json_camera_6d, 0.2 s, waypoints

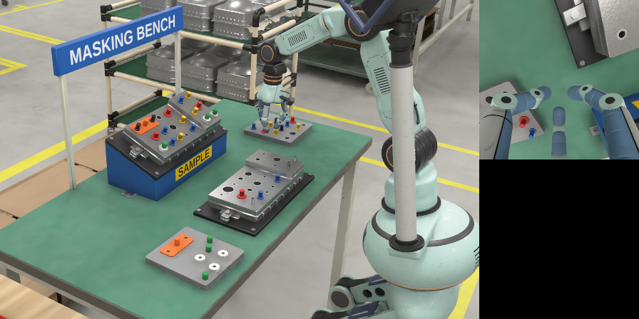R 98 -112 2011, -4 89 45, -99 2 -13, 26, tips 0 -21 146, 18 11 147, -18 10 147. Base. Camera 949, 4 -88 -46
{"arm": {"position": [0.098, -0.112, 2.011], "rotation": [0.129, 0.452, -0.883, -0.991, 0.020, -0.134], "gripper": 0.026, "thumb": [0.000, -0.021, 0.146], "index": [0.018, 0.011, 0.147], "middle": [-0.018, 0.010, 0.147]}, "base": [0.000, 0.000, 0.000]}

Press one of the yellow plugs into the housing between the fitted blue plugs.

{"arm": {"position": [0.111, -0.133, 2.058], "rotation": [0.028, 0.458, -0.889, -0.999, -0.021, -0.042], "gripper": 0.026, "thumb": [0.000, -0.020, 0.146], "index": [0.019, 0.011, 0.146], "middle": [-0.018, 0.010, 0.147]}, "base": [0.000, 0.000, 0.000]}
